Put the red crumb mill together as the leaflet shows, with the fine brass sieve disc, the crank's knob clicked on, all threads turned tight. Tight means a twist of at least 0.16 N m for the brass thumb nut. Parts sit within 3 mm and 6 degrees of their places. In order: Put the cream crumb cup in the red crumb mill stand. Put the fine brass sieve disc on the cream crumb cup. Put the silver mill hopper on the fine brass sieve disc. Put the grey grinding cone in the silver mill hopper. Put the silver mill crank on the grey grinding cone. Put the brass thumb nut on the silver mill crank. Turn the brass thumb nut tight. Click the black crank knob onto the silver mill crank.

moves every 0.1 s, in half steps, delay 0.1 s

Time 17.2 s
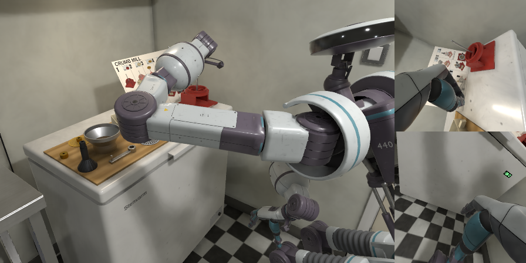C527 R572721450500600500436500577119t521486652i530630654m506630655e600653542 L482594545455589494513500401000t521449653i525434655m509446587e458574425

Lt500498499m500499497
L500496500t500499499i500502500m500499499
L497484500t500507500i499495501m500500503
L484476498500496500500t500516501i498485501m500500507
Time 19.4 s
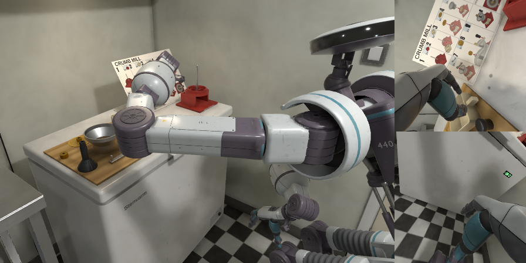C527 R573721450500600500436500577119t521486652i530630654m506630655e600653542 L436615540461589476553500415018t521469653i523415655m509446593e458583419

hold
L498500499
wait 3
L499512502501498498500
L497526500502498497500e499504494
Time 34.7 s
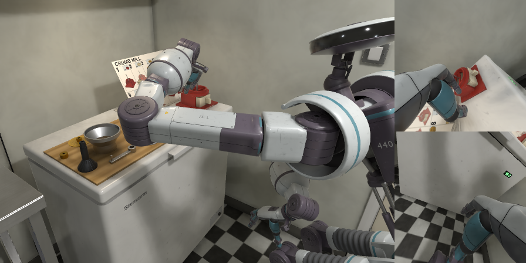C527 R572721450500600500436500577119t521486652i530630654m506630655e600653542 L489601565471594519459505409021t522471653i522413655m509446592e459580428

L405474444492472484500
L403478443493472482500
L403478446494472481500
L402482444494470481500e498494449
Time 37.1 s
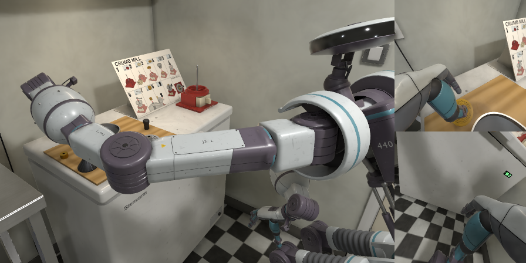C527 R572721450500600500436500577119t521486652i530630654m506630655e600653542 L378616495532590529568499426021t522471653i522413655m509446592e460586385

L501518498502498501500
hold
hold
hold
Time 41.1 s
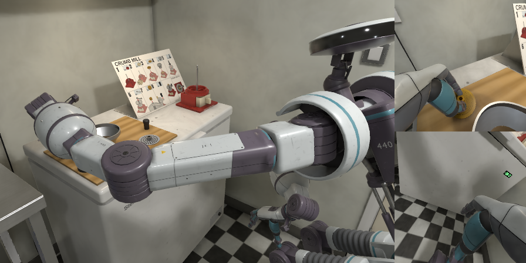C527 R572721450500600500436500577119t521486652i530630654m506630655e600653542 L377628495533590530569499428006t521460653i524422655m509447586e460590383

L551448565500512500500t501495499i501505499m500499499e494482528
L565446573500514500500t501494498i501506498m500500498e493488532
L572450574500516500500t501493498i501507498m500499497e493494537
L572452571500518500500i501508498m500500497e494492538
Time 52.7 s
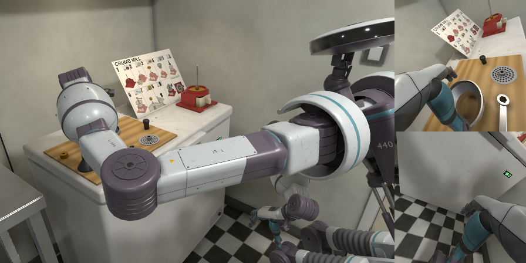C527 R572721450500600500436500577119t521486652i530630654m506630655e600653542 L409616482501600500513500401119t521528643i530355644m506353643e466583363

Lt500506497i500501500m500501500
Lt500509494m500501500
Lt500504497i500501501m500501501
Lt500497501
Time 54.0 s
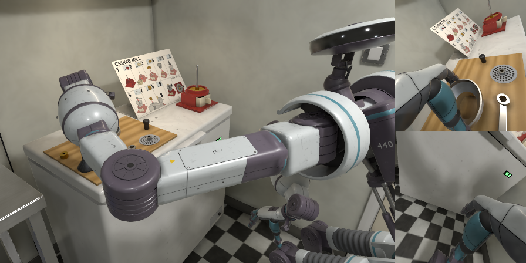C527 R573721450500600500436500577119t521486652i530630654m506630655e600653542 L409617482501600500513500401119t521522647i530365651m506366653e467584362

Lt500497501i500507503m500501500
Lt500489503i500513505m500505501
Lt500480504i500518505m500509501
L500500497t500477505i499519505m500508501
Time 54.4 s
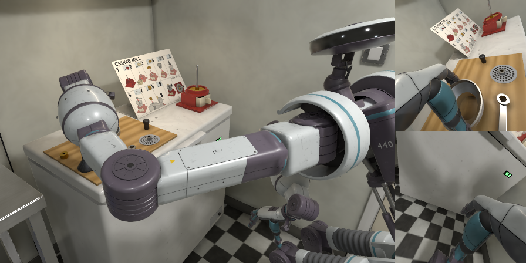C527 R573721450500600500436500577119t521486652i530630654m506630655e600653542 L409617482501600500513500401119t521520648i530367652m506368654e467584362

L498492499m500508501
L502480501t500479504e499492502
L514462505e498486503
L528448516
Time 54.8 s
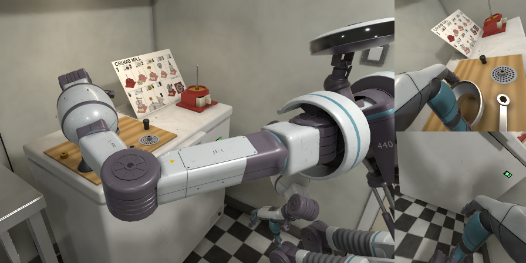C527 R572721450500600500436500577119t521486652i530630654m506630655e600653542 L409615482501600501513501401119t522518649i530371654m506369654e467583362

L546442539t500486503i500506501m500506501
L557438560500502500500m500505501
L564440572t500484503i500509497m500513499
L542460551m500511499
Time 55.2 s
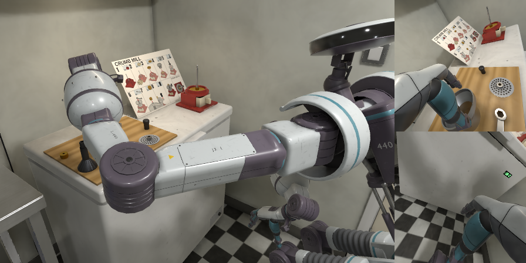C527 R572721450500600500436500577119t521486652i530630654m506630655e600653542 L418603490501600501513500401087t521494655i529394659m506380655e465581367

Lt500491501
Lt500515497i501476498m500498500
L500502497i501479499m500501500
Lt500512497i501490498m500504500
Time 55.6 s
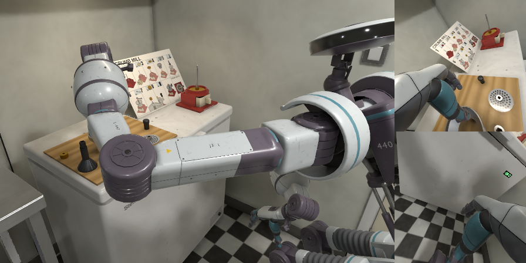C527 R573721450500600500436500577119t521486652i530630654m506630655e600653542 L423598496501600500513500401074t521486656i529394656m506389654e463581372

Lt500500499i500501499
Lt500495500i500503500m500505500
L498500499t500494500i500505500m500505500
L500500500t500495500m500505500
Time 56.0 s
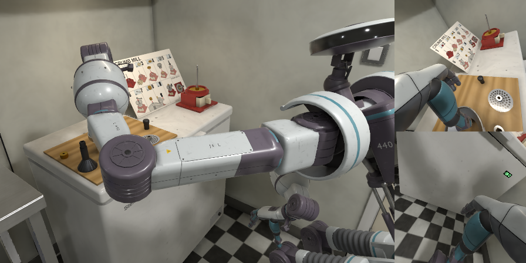C527 R573721450500600500436500577119t521486652i530630654m506630655e600653542 L423598496501600501513500401086t522496653i530384655m506394654e463581372

Lt500495500i500504500m500505500
Lt500495500i500505500m500505500
Lt500496500i500505500m500505500
Lt500496500i500505500m500505500
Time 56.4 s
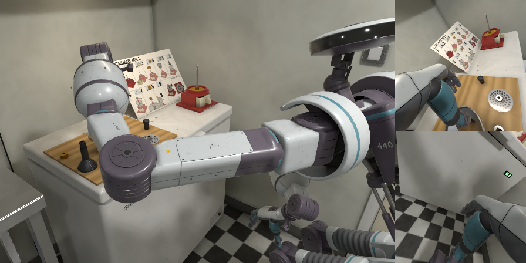C527 R573721450500600500436500577119t521486652i530630654m506630655e600653542 L423598496501600501513500401074t522489653i530390655m506400654e463581372

Lt500496500i500505500m500505500
Lt500496500i500505500m500505500
Lt500496500i500505500m500505500
Lt500496500i500505500m500505500
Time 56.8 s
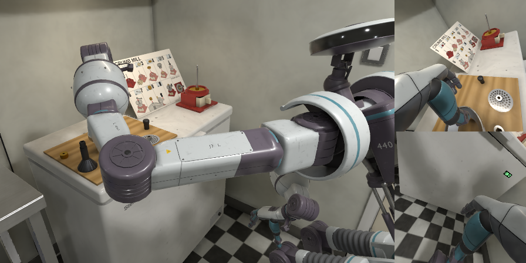C527 R573721450500600500436500577119t521486652i530630654m506630655e600653542 L423598496501600501513500401062t522484653i530397655m506407654e463581372

Lt500496500i500505500m500505500
Lt500496500i500505500m500505500
Lt500496500i500505500m500505500
Lt500496500i500505500m500505500
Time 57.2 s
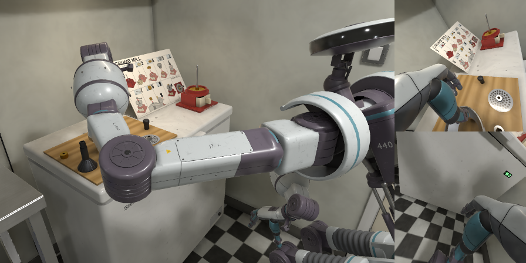C527 R573721450500600500436500577119t521486652i530630654m506630655e600653542 L423598496501600501513500401051t522480653i530403655m506413654e463581372

Lt500496500i500505500m500505500
Lt500496500i500505500m500505500
Lt500496500i500505500m500505500
Lt500495500i500505500m500505500
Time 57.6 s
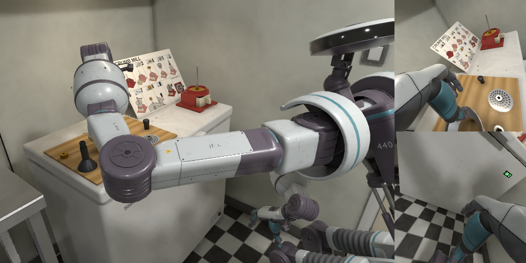C527 R573721450500600500436500577119t521486652i530630654m506630655e600653542 L423598496501600501513500401040t522475653i530410655m506420654e463581372

Lt500495500i500505500m500505500
Lt500495500i500505500m500505500
Lt499495500i500505500m500505500
Lt499495500i500505500m500505500
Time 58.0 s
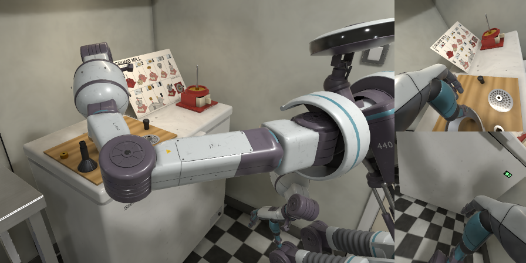C527 R573721450500600500436500577119t521486652i530630654m506630655e600653542 L423598496501600501513500401028t522469653i530416655m506426655e463581372

Lt500495500i500505500m500505500
Lt500495500i500506500m500505500
Lt500495500i500506500m500505500
Lt500495500i500506500
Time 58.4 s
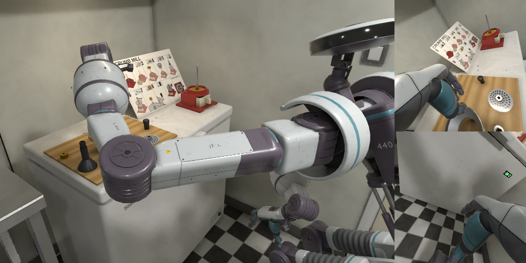C527 R573721450500600500436500577119t521486652i530630654m506630655e600653542 L423598496501600501513500401015t522463653i530423655m506432655e463581372

Lt500495500i500506500
Lt500495500i500506500
Lt500498500i500499500m500492500
Lt500503500i500494500m500491500
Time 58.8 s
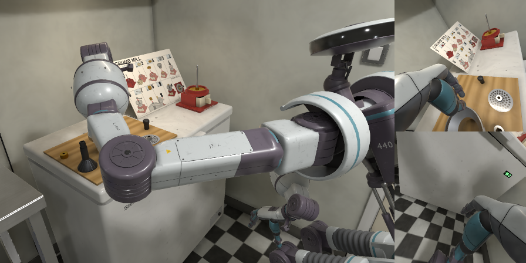C527 R573721450500600500436500577119t521486652i530630654m506630655e600653542 L423598496501600501513500401003t522457653i530430655m506436655e463581372

Lt500507500i500490500m500487500
Lt500510500i500490500m500490500
Lt500511500i500489500m500490500
Lt500511500i500489500m500489500
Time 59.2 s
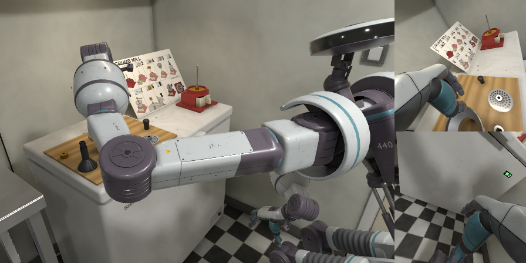C527 R573721450500600500436500577119t521486652i530630654m506630655e600653542 L423598496501600501513500401020t522463653i530422655m506422654e463581372

Lt500511500i500489500m500488500
Lt500511500i500489500m500488500
Lt500511500i500489500m500488500
Lt500499500i500499500m500498500
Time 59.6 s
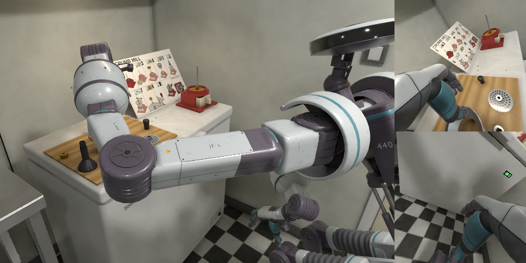C527 R573721450500600500436500577119t521486652i530630654m506630655e600653542 L423598496501600501513500401049t521476653i530407655m506408654e463581372

L498494496t500498500
L494484491t500501500i500500499m499500500
L480494473t500507500i500494500m500494500
L463516453t500510500i500490500m500491500
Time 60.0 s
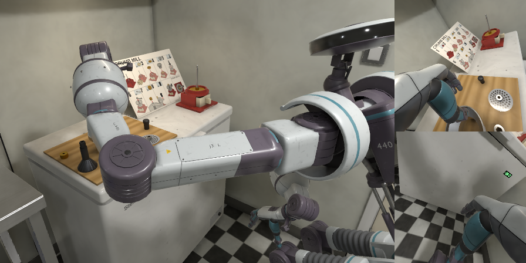C527 R572721450500600500436500577119t521486652i530630654m506630655e600653542 L423596495501600501513500401053t521479653i530405655m506405655e463580371

L455540439499498502500t500511500i500490500m500490500
L457552441t500511500i500490500m500490500
L470550460t500511500i500490500m500489500
L486538482t500511500i500489500m500489500
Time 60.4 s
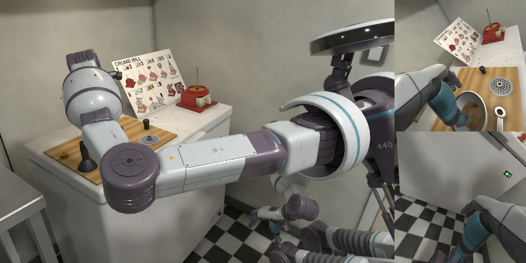C527 R572721450500600500436500577119t521486652i530630654m506630655e600653542 L415603484500600500513500401079t521491654i530392655m506392655e466582364

L496522495t500511500i500489500m500489500
L500510500t500511500i500490500m500489500
Lt500510499i500492500m500490500
Lt500510497i500491497m500490498
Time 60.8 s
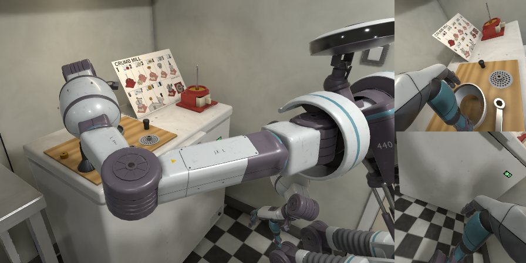C527 R573721450500600500436500577119t521486652i530630654m506630655e600653542 L413608482500600500513500401109t521506654i530377655m506378655e467582361

Lt500510496i500490496m500490497
Lt500510495i500490495m500489495
Lt500511494i500491495m500489494
Lt499508495i500488493
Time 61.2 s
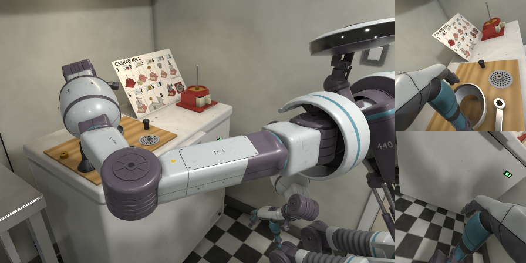C527 R573721450500600500436500577119t521486652i530630654m506630655e600653542 L413608482500600500513500401119t521520649i530370653m506364652e467582361

Lt500505497i500493495m500496497
Li500492494
Lt501500499i500496497
hold
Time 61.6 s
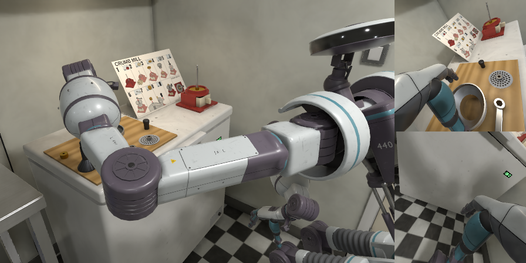C527 R573721450500600500436500577119t521486652i530630654m506630655e600653542 L413608482500600500513500401119t521527645i530360647m506357647e467582361

hold
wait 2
L500508500
L500520500
L500534500501500498500
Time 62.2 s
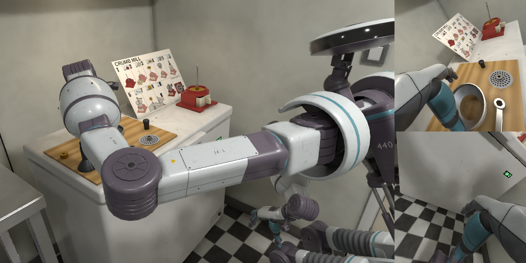C527 R573721450500600500436500577119t521486652i530630654m506630655e600653542 L413609482500600500513500401119t522526645i530358646m506357646e467582361

L500542500
L498536499
L498524499
L500512500
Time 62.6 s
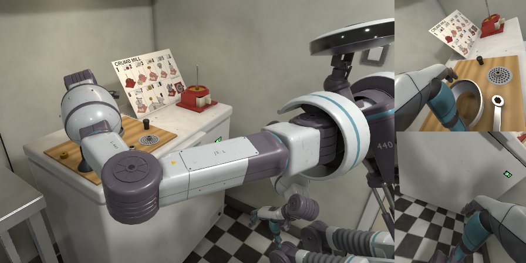C527 R572721450500600500436500577119t521486652i530630654m506630655e600653542 L413617482501600500513500401119t522526645i530358646m506357646e468583360

hold
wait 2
Lt500497502i500504502m500504502
Lt500495503i500505503m500505503
Li500505503m500505503
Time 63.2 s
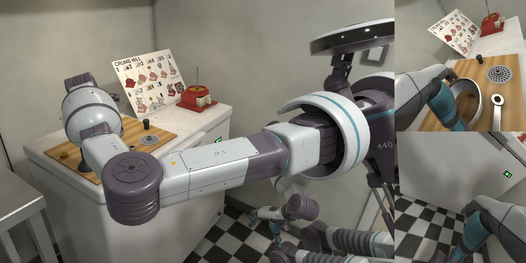C527 R573721450500600500436500577119t521486652i530630654m506630655e600653542 L413618482501600501513501401119t522526645i530358646m506358647e468583359

Li500504503m500504503
Li500504503m500504503
Lt500497502i500504503m500504503
Lt500496503i500500499m500505503
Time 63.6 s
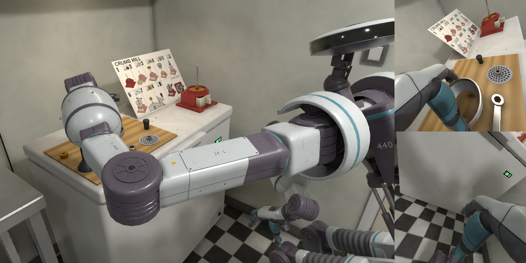C527 R573721450500600500436500577119t521486652i530630654m506630655e600653542 L413618482501600501513501401119t522521648i530363650m506364651e468583359

Lt500495502i500500499m500505502
Lt500498500i500505502m500501500
Lt500488503i500512505m500504500
Lt499478505i500519507m500509501
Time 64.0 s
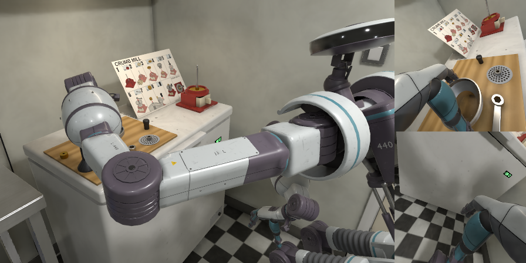C527 R573721450500600500436500577119t521486652i530630654m506630655e600653542 L413618482501600501513501401119t522519649i530364650m506366653e468583359

Lt499470505i499523506m500512501
hold
Lt500472505
hold
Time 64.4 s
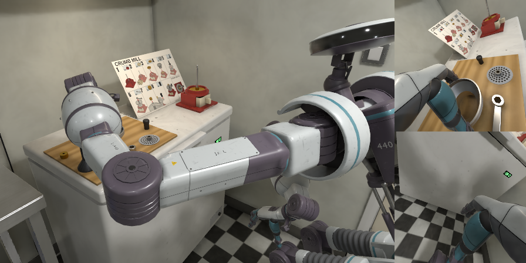C527 R573721450500600500436500577119t521486652i530630654m506630655e600653542 L413618482501600501513501401119t522517650i530365651m505367653e468583359

Li499523506
hold
L500500500
L500496500
L500490500
L500482500
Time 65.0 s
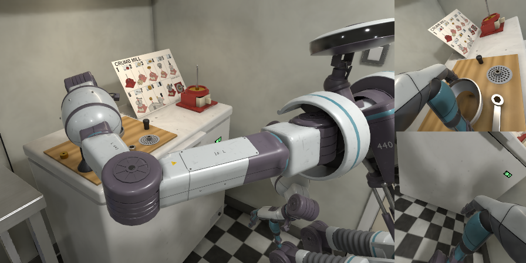C527 R573721450500600500436500577119t521486652i530630654m506630655e600653542 L413618482501600501513500401119t522517650i530365651m505367653e468583359

L500474500
L500472500
L500474500
L500480500
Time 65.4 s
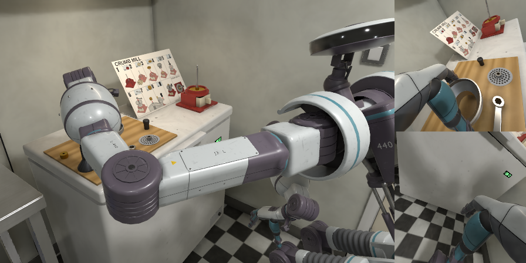C527 R573721450500600500436500577119t521486652i530630654m506630655e600653542 L413613482501600501513501401119t522516650i530365651m505367653e467583360

L500486500
hold
hold
Lt499474504m501512502
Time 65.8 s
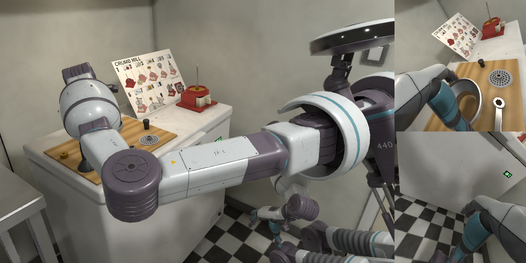C527 R572721450500600500436500577119t521486652i530630654m506630655e600653542 L413611482501600501513501401119t522516650i530365651m505367653e467583361

hold
L503492502
L506480505
L518466516
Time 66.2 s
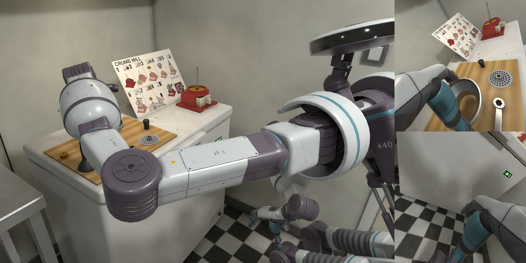C527 R572721450500600500436500577119t521486652i530630654m506630655e600653542 L413610482501600501513501401119t522516650i530365651m506366653e467583361

L537452535e490488520
L554442555500502500500
L562438568
L564442575499502502500
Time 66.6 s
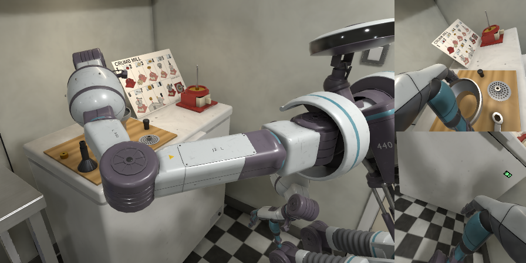C527 R572721450500600500436500577119t521486652i530630654m506630655e600653542 L422599490501600501513501401119t522516650i530365651m506366653e465581365

L563444579500504500500
L562446581
L564448582500502500500e482482574
L564450582500504500500e486478576
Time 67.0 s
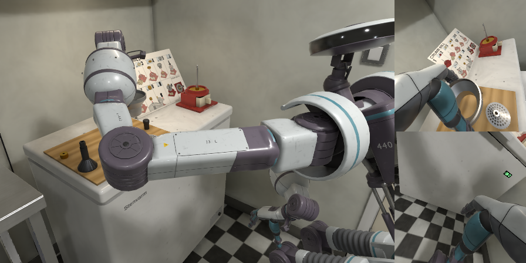C527 R572721450500600500436500577119t521486652i530630654m506630655e600653542 L435588507501600500511500401119t522516650i530365651m506366653e461579380

L562450584e488478580
L561452585502504501500e491478583
L560456587e494478592
L559454589500504500500e498472593
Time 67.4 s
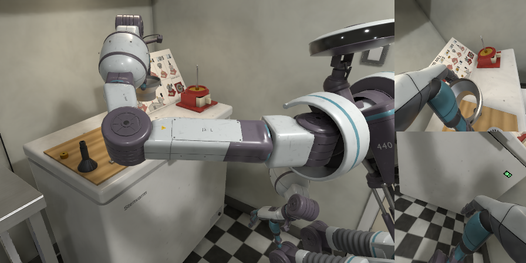C527 R572721450500600500436500577119t521486652i530630654m506630655e600654542 L448578526500600500508500400119t522516650i530365651m506366653e458575397

L559458589500504500500
L559458589502504501500
L560458590502504501500
L559462591t499475504i498524506m501513502e515468594
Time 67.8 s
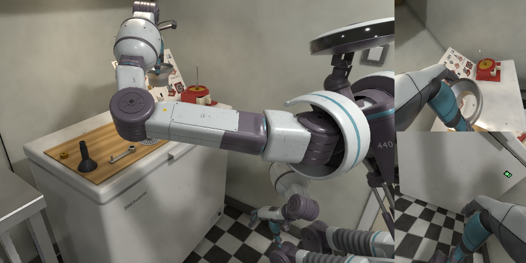C527 R573721450500600500436500577119t521486652i530630654m506630655e600653542 L460569545501600500506500400119t522516650i530365651m506366653e458569417

L558462593502504501500e520466594
L555464593e526468596
L554466595502504501500e531468593
L556470596e535470593
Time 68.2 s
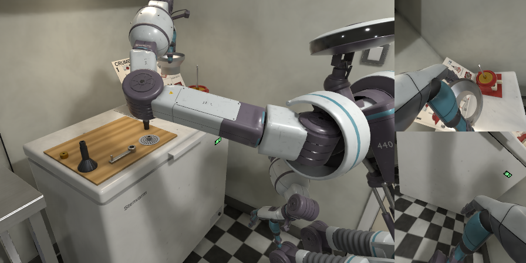C527 R572721450500600500436500577119t521486652i530630654m506630655e600653542 L472561565501600500503500400119t522517650i530365651m506366653e462563438

L556474596502502501500e541468593
L557478597502504501500
L554484598
L556488599502502501500
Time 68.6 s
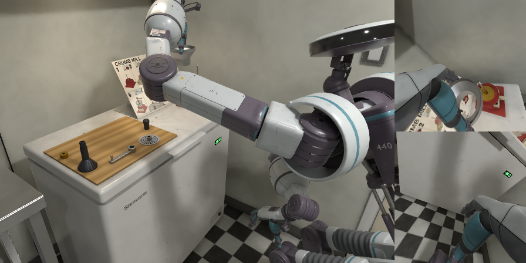C527 R573721450500600500436500577119t521486652i530630654m506630655e600654542 L483557585501600499500499400119t522517650i530365651m506366653e471556458

L558504596502502501500e554484582
L558526583e544498565
L555552561502502501500e525516541
L540578530502502501500
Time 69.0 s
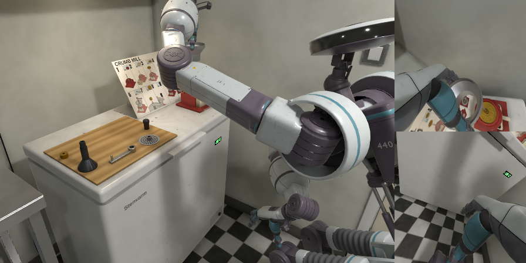C527 R573722450500600500436500577119t521486652i530630654m506630655e600653542 L496559604500600499499499400119t522517650i530365651m506366653e482552476

L525578496
L512580477503502500500
L506566479
L502564491e482532484
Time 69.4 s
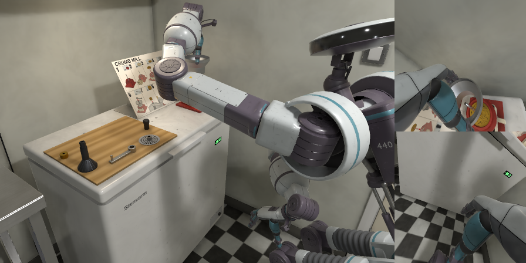C527 R572721450500600500436500577119t521486652i530630654m506630655e600653542 L501576604500600501498501400119t522517650i530365651m506366653e479562475

L501578498t499476504i498525506e486534489
L500574500e487536488
L498556499
L498526499
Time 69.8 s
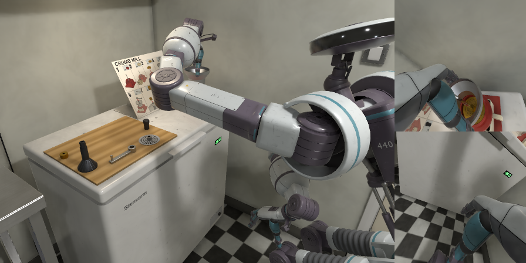C527 R573721450500600500436500577119t521486652i530630654m506630655e600653542 L501591604500600501498501400119t522517650i530365651m506367653e476570472

L501508498
hold
hold
hold
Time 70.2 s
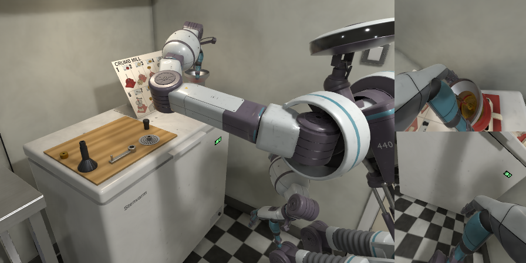C527 R573721450500600500436500577119t521486652i530630654m506630655e600653542 L501593604500600501498501400119t522517650i530365651m506367653e475572471

L500506500498500499500
L501512498
L501516498
L500516500
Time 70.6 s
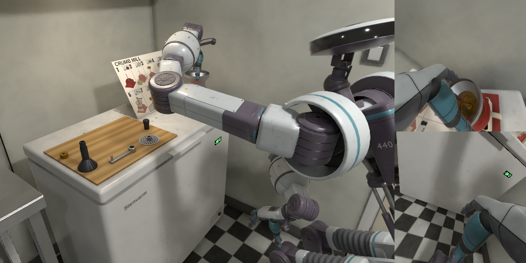C527 R573721450500600500436500577119t521486652i530630654m506630655e600653542 L501595603501600500498500400119t522517650i530365651m506367653e475573471

L500514500
L500512500
L500508500
hold
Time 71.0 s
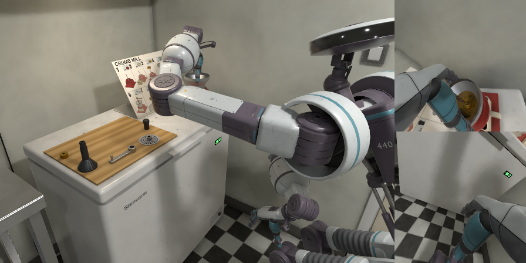C527 R572721450500600500436500577119t521486652i530630654m506630655e600653542 L501598604501600500498500400119t522517650i530365651m506367653e475575471

hold
Lt499488503i499512504m501507501
L500500500t501500500i500501500m500501500
Lt500501500i500500499m500499500
L500498500i500499500
Lt500499500i500499500m500499499
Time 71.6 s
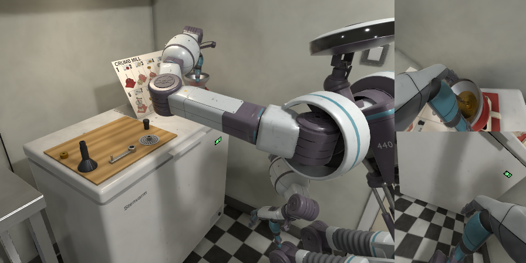C527 R573721450500600500436500577119t521486652i530630654m506630655e600653542 L501598604501600500498500400119t522520649i530364650m506365653e475575471

L500496500t500499499i500499499m500499498
L500490500t500504497i500496497m500495496
L498482499t499509494i500492493m500492495
L498464499t500510493i500493492m500490494
